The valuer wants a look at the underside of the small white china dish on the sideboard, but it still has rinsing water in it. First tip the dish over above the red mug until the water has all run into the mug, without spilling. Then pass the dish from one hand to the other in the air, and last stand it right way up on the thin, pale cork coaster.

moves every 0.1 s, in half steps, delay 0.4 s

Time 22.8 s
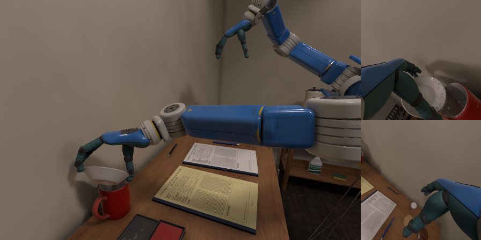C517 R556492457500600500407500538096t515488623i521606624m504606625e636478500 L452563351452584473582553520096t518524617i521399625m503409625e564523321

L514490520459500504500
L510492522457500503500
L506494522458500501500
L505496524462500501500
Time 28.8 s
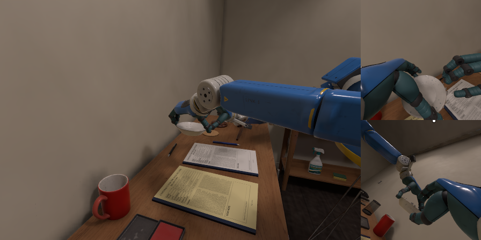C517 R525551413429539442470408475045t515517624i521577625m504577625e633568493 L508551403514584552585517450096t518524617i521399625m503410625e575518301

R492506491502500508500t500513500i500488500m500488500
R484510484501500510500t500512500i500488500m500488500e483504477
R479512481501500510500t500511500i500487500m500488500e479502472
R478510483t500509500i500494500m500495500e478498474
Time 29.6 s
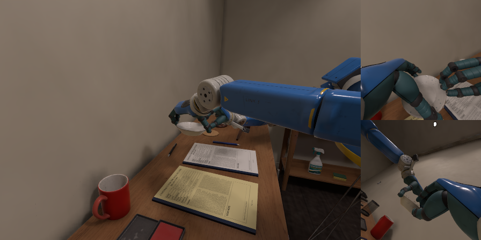C517 R522553410427536442475407475018t515530624i521563626m504563625e630569490 L508551403514584552585517450096t518524617i521399625m503410625e575518301

Rt500506498i500496498m500498499
Rt501511496i499492497m500497498
Rt501513496i499491497m500496498
Rt501511496
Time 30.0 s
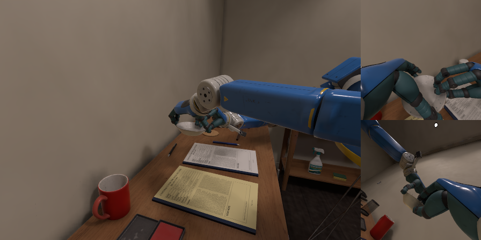C517 R519555407426535442476406474008t515535624i521557625m504559625e628569487 L508551403514584552585517450096t518524617i521399625m503410625e575518301

Rt501511496i500491497
hold
Rt501510497i500492497
Rt500509497i499493497
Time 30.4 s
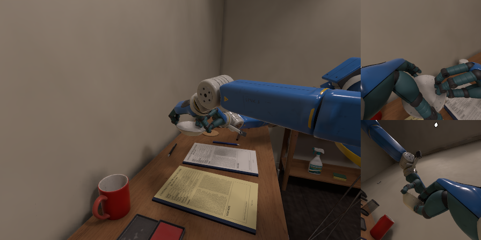C517 R519555408426535442476407474002t516538623i521555625m504556624e628569487 L508551403514584552585517450096t518524617i521399625m503410625e575518301

Rt500508498i499494498m500498500
Rt500507498m500499500
Rt500506498i500495498
Rt500504499i500496499
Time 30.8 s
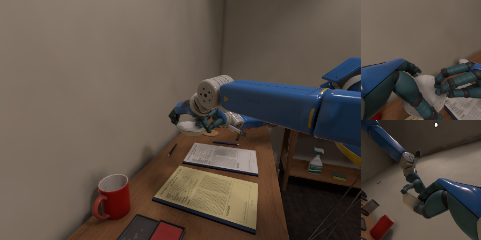C517 R519555408426535442476407474002t516538623i521555625m504556624e628569487 L508551403514584552585517450096t518524617i521399625m503410625e575518301

R503496502t500502499i500498499m500500499
Rt500501499m500501500
Rt500506498i500496498m500499499
Rt501512496i499492497m500497499
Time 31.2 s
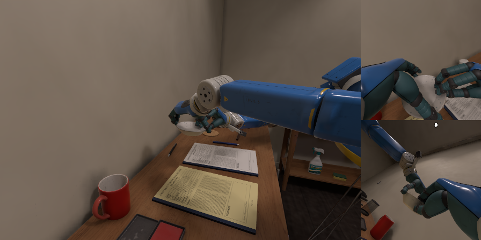C517 R519555408426535442476407474003t515538624i521555625m504556625e628569487 L508551403514584552585517450096t518524617i521399625m503410625e575518301

Rt501516494i499489496m500495498
Rt501515495
hold
hold
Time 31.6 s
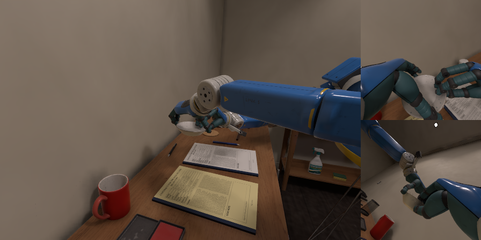C517 R519555408426535442476406474004t515537623i521555625m504557624e628569487 L508551403514584552585517450096t518524617i521399625m503410625e575518301

hold
hold
Lt498498500m500508499
Lt499500500m500501500
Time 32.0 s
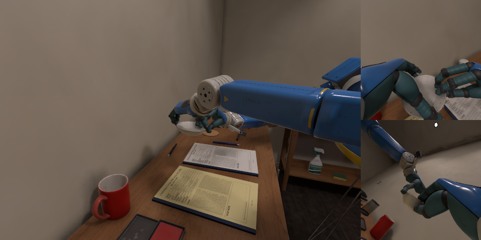C517 R519555408426535442476407474002t516539623i521554625m504556624e628569487 L508551403514584552585517450096t518524617i521399625m503410625e575518301

Lt500502498i500498499m500498500
Lt502505497i500496499m500497500
Lt499508494i500488494m500485499
Lt497511489i500483490m501470490
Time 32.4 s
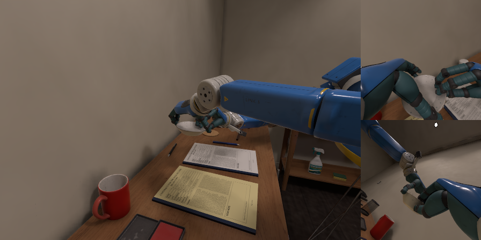C517 R519555408426535442476407474002t516539623i521554625m504556624e628569487 L508551403514584552585517450096t518524617i521399625m503409625e575518301

Lt497506494i500484490m501476491
Lt498499500m501486492
Lt499494505
hold
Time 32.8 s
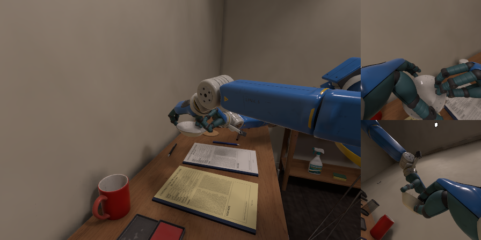C517 R519555408426535442476407474002t515539623i521554625m504556624e628569487 L508551403514584552585517450096t519530613i521393623m503402625e575518301

hold
Lt500498502
hold
hold
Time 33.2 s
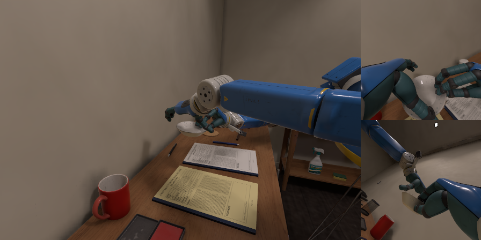C517 R519555408426535442476407474002t515539623i521554625m504556624e628569487 L508551403514584552585517450096t515533610i521378614m504378615e575518301

hold
hold
L502490497
L500478488
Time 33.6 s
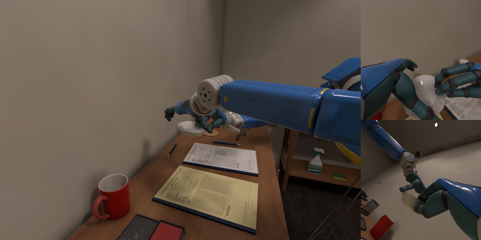C517 R519555408426535442476407474002t515539623i521554625m504556624e628569487 L508551403514584552585517450096t515529613i521377614m504377615e575518301

L498458471
L496440451
R507496508500502500500 L497434429e527476469
R514496524501506498500 L501442410e536472461
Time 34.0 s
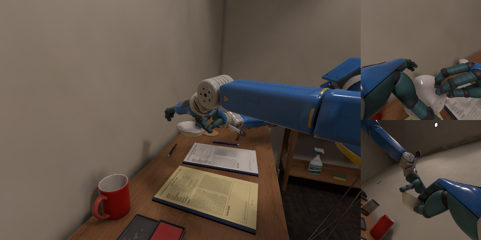C517 R519555408426535442476407474002t515539623i521554625m504556624e628569487 L508551403514584552585517450096t515529613i521377614m504377615e575518301

R524498546500512496500 L504452401
R535500571502518492500 L505458404
R542504591502522489500 L505464420
R545504602502524489500 L503472442
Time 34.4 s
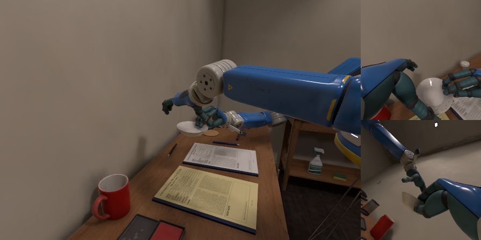C517 R519555408426535443475407474002t515539623i521554625m504556624e628569487 L507541393514584552585517450096t515529613i521377614m504377615e579515297

R548506606501526487500 L503482467
R548504609501526487500 L503492488
R547504608501526487500t500514495m501495498
R546504605503526488500
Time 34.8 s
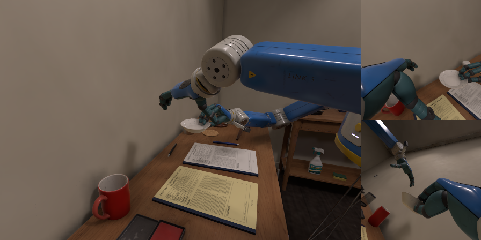C517 R525556421422540452468408476002t515539623i521554625m504556624e638575493 L507533374514584552585517450096t515529613i521377614m504377615e587510289

R548506606503528488500
R548504606503526488500
R547506608503526488500
R547508608503526488500e561498519
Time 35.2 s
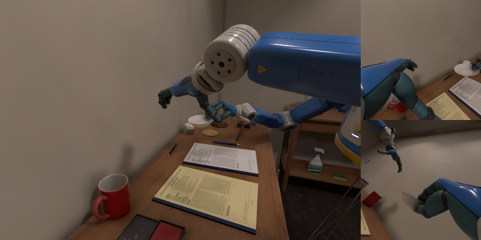C517 R533557443419548466455412482002t515538623i521554625m504556625e654580499 L507532370514584552585517450096t515529613i521377614m504377615e588510287

R546514605501526487500e560498516
R544520604501524487500e560494516
R543528601503524488500
R543536601503522490500t502514495m500494497
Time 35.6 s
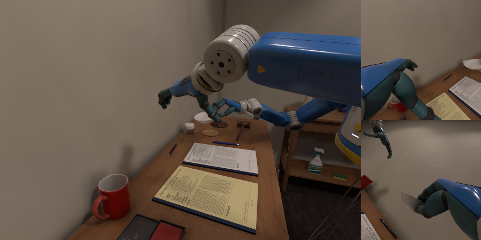C517 R543559465419556482445417490002t515538623i521554625m505556625e668581505 L507532370514584552585517450096t515529613i521377614m504377615e588510287

R542542596503520490500
R537546588501518491500
R530542573501514494500
R522532550500510496500 L503496499
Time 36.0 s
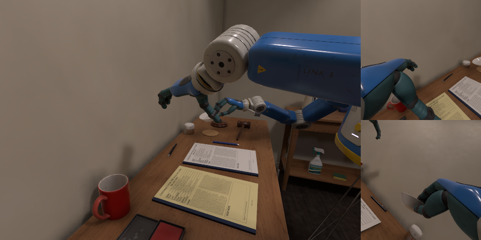C517 R551564486423564496436423499002t515538623i521554625m505556625e680580508 L507532370514584552585517450096t515529613i521377614m504377615e588510287

R515518530
R507506511
hold
hold
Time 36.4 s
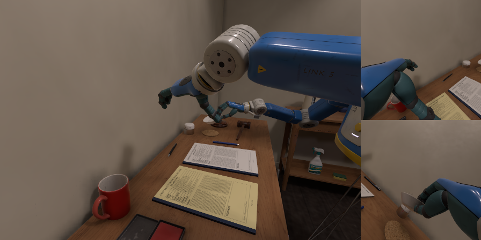C517 R558573502427568505432427506002t515538624i521554625m504556625e690578509 L507532370514584552585517450096t515529613i521377614m504377615e588510287

hold
hold
R501496498
hold
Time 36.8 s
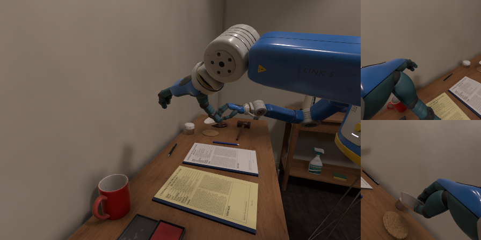C517 R560576508428569507431428508002t515538624i521554625m504556625e693578509 L507532370514584552585517450096t515529613i521377614m504377615e588510287

hold
hold
R496510500
R487524502
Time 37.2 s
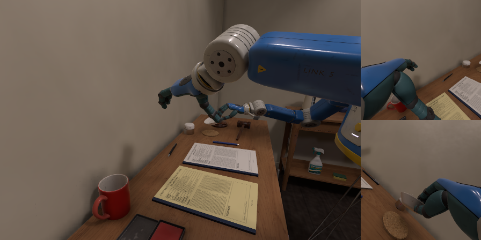C517 R560576508428569507431428508002t515538624i521554625m504556625e692578509 L507532370514584552585517450096t515529613i521377614m504377615e588510287

R479538504501500498500
R476540505m500493496
R485538503
R497530501
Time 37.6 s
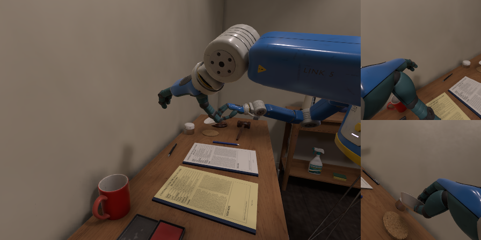C517 R560577507428569507431428507002t515538624i521554625m504556625e692578509 L507531370514584552585517450096t515529613i521377614m504377615e588509287

R507522500
R512518500
R513518501
R512518500
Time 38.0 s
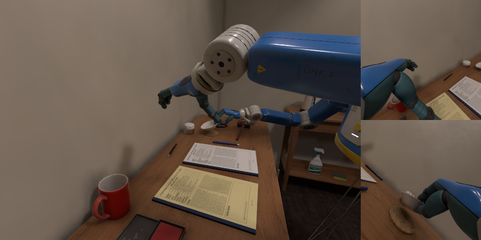C517 R555585508429570508431428507002t515538624i521554625m504556624e689581507 L507532370514584552585517450096t515529613i521377614m504377615e588510287

R510516499
R510516499
R507512500
hold
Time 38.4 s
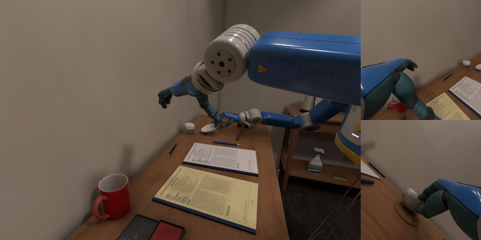C517 R557590508429570508431428507001t515538624i521554625m504556624e690583505 L507531370514584552585517450096t515529613i521377614m504377615e588509287

Rm500495498
hold
hold
Rt501500500i499504500m500505500
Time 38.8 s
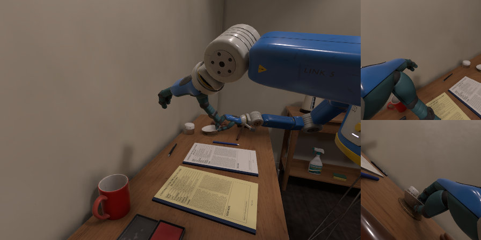C517 R558593508428569508431428507002t516538624i521554625m504555623e692584504 L507531370514584552585517450096t515529613i521377614m504377615e588509287

Rt501500500m501505500
R502498501t500501500i498504500m502505500
Ri498504500m501505499
Rt499500500i500504500m500505499
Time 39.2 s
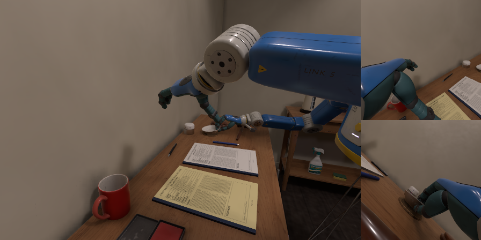C517 R558594508428569508431428507002t516538624i521554625m504555624e692584503 L507531370514584552585517450096t515529613i521377614m504377615e588510287

Ri501504500m499505499
Ri501504500m499505500
Ri501504500m499506500
Ri501504500m500506501
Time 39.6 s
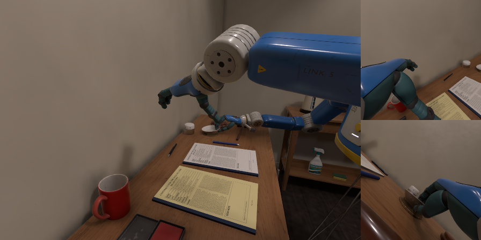C517 R558594508429570508431428507008t516538624i519559625m505561623e692584504 L507532370514584552585517450096t515529613i521377614m504377615e588510287

Ri500505500m500507501
Ri500505500m500507501
Ri500506500m500506500
Ri500506500m500506500
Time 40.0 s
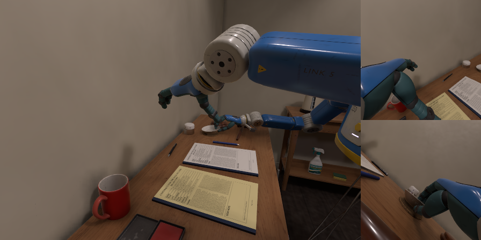C517 R558594508429570508431428507014t515537624i520564625m504568622e692584504 L507532370514584552585517450096t515529613i521377614m504377615e588510287

R507496500i500507500
R519496499i500507500
R530496496
R536494498
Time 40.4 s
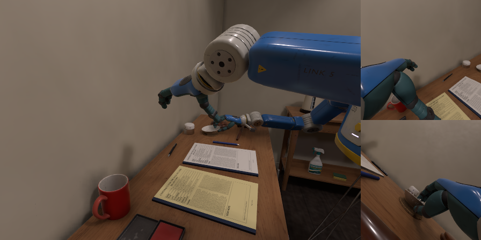C517 R558594508429570508431428507022t515537624i520570625m504576623e692584504 L507532370514584552585517450096t515529613i521377614m504377615e588510287

R539478497
R539456497
R540432495i501501500m500500501
R541414496
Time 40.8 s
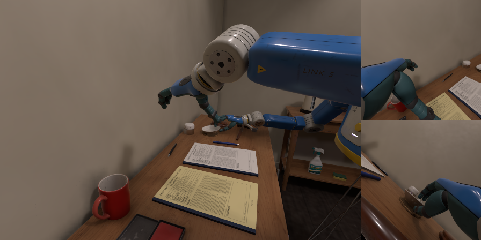C517 R560594508429570508431428507027t515537624i520578625m504580623e695584503 L507532370514584552585517450096t515529613i521377614m504377615e588510287

R541410496i501501501
R537414496m500500501
R530428496
R522448499e511478513
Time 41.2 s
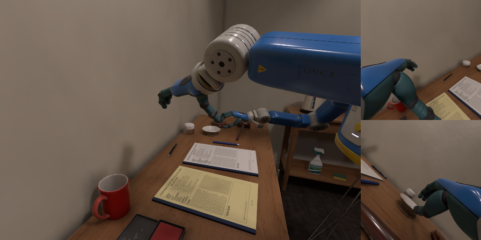C517 R568586507428569508431428507028t515537624i520579625m504580624e702580505 L507531370514584552585517450096t515529613i521377614m504377615e588510287

R513468498
R507486500
hold
hold
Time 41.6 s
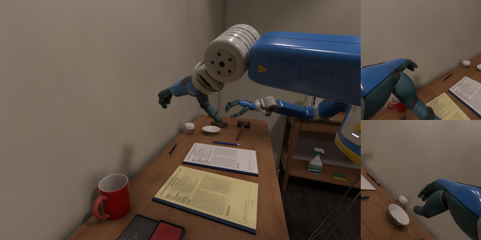C517 R575570506429570508431428507028t515537624i521580626m504581625e707572511 L507531370514584552585517450096t515529613i521377614m504377615e588510287

hold
hold
hold
R502498501
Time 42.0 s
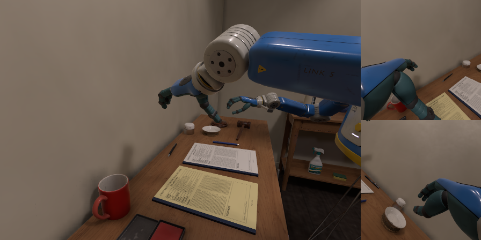C517 R577566506429570508431428507028t515537624i521580626m504581625e708571512 L507532370514584552585517450096t515529613i521377614m504377615e588510287

hold
hold
hold
hold
